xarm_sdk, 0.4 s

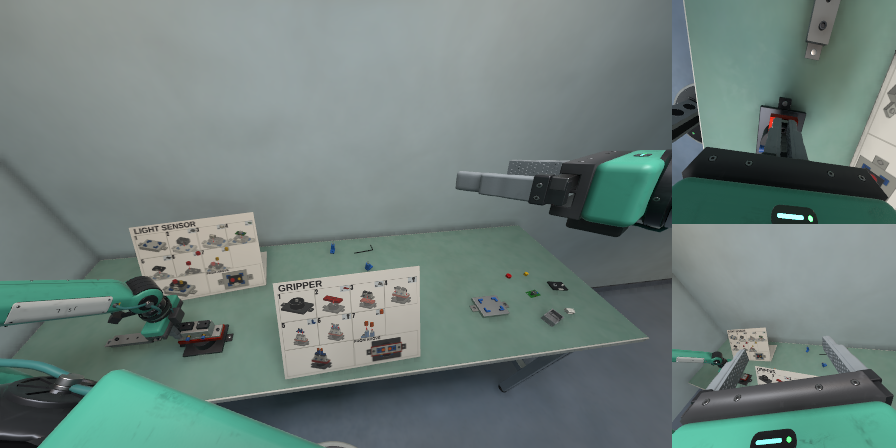R 437 -102 1507, 64 70 -32, 71 -69 -11, 110. L 317 578 935, 0 0 -100, 93 37 0, 9. Base. Head 15 40. Camera 136 24 1638, 74 20 -64, 26 -96 0
right.set_servo_cartesian([436.6, -102.0, 1506.6, -161.2, -70.4, 28.1])
right.set_gripper_position(850)
left.set_servo_cartesian([316.7, 578.3, 935.4, 179.9, 0.1, 111.8])
left.set_gripper_position(68)
base.move(0.0, 0.0, 0.0)
head.move(15.3, 39.5)

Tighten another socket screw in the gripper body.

right.set_servo_cartesian([436.4, -102.0, 1506.6, -161.2, -70.5, 28.1])
left.set_servo_cartesian([319.6, 578.4, 936.0, 179.7, 0.2, 86.7])
left.set_gripper_position(0)
